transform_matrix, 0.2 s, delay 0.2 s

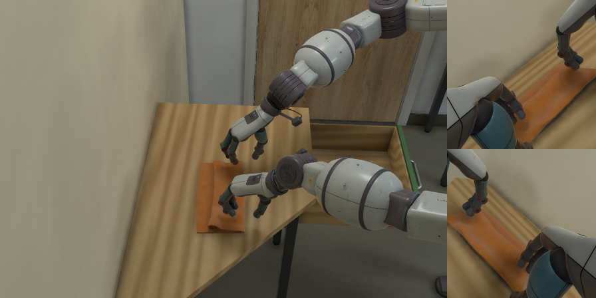R 934 -16 841, 3 2 -100, 96 28 4, 44, tips 21 26 153, 30 90 155, 6 91 154. L 929 191 844, 6 -1 -100, -98 21 -6, 45, tips 21 -25 153, 30 -90 155, 5 -91 155. Base. Camera 946 1125 2010, 3 -71 -71, -100 -5 0
right matrix: -0.285 0.958 0.033 0.934 0.958 0.285 0.017 -0.016 0.007 0.036 -0.999 0.841; gripper: 0.044; thumb: 0.021 0.026 0.153; index: 0.030 0.090 0.155; middle: 0.006 0.091 0.154
left matrix: -0.213 -0.975 0.057 0.929 -0.977 0.213 -0.014 0.191 0.001 -0.059 -0.998 0.844; gripper: 0.045; thumb: 0.021 -0.025 0.153; index: 0.030 -0.090 0.155; middle: 0.005 -0.091 0.155
base: 0.000 0.000 0.000

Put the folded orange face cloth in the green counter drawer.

right matrix: -0.284 0.958 0.044 0.944 0.959 0.283 0.017 -0.005 0.003 0.047 -0.999 0.798; gripper: 0.045; thumb: 0.022 0.026 0.153; index: 0.030 0.091 0.154; middle: 0.006 0.090 0.154
left matrix: -0.214 -0.975 0.058 0.942 -0.977 0.213 -0.014 0.199 0.001 -0.060 -0.998 0.799; index: 0.030 -0.091 0.155
